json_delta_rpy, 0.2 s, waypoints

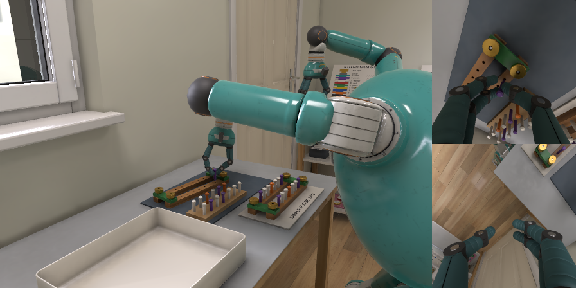R 349 -348 252, -1 0 -100, 68 74 -1, 29, tips 0 -24 145, 12 23 147, -12 23 147. L 542 25 60, 6 21 -98, -88 -45 -15, 3, tips 0 5 143, 12 -18 147, -12 -12 147. Base. Camera -55 900 445, 54 -80 -27, -83 -56 -2

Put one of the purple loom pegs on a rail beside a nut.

{"right": {"position": {"x": -0.1, "y": 0.2, "z": 0.0}, "thumb": {"thumb_x": 0.0, "thumb_y": 0.6, "thumb_z": 0.0}, "index": {"index_x": 0.0, "index_y": 0.3, "index_z": 0.1}, "middle": {"middle_x": 0.0, "middle_y": 0.1, "middle_z": 0.0}}, "left": {"position": {"x": -0.5, "y": -0.3, "z": -0.8}, "grip": 0.00, "thumb": {"thumb_x": 0.0, "thumb_y": -6.0, "thumb_z": -2.3}, "index": {"index_x": 0.0, "index_y": 0.7, "index_z": -0.4}, "middle": {"middle_x": 0.0, "middle_y": 9.6, "middle_z": -3.9}}}
